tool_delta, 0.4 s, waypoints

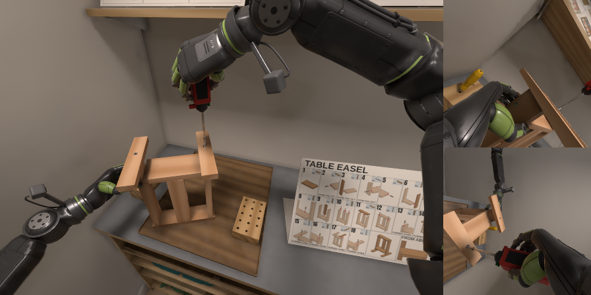R -51 147 406, -14 71 69, -96 7 -27, 35, tips 11 19 124, 29 69 124, 4 70 124, -11 70 121, -27 69 109. L -241 388 363, 98 -1 21, 21 2 -98, 53, tips 16 -14 124, 21 -82 125, 4 -82 125, -12 -82 122, -27 -77 109. Base. Head -13 38. Camera 640, 0 61 79, 100 0 0

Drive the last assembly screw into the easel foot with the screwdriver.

R507498508502502500485t513560464i492472489m501485495r499492498l498496500 L500500500500500500485t504448479i500531492m500518496r500507500l500500500 B500500500
